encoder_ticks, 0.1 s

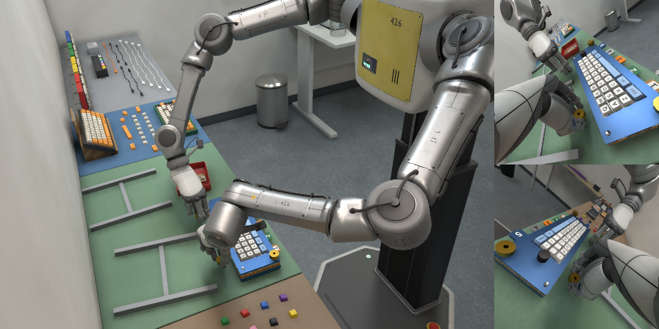R joints 75 38 -121 66 -8 35 69, 637 -110 42, 1 0 -100, -9 100 0, 17, tips 16 34 134, 25 67 135, 7 68 135, -11 43 65. L joints 50 36 -62 84 85 -53 -42, 641 82 43, 0 0 -100, -7 100 0, 17, tips 16 -33 134, 25 -67 136, 6 -66 135, -11 -44 64. Torso joints 849. Base. Camera 826 829 854, -29 -77 -57, -92 39 -7
2905,2476,667,2795,1958,2451,2831,17,16,34,134,25,67,135,7,68,135,-11,43,65,2613,2455,1347,3002,3010,1447,1565,17,16,-33,134,25,-67,136,6,-66,135,-11,-44,64,849,0,0,2048

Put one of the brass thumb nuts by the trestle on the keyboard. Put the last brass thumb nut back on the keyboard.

2944,2447,649,2724,1920,2631,2732,2,17,47,130,24,62,133,6,60,132,-11,44,63,2590,2503,1342,3119,2846,1494,1861,2,17,-44,131,25,-62,134,6,-60,133,-11,-45,61,851,0,0,2048
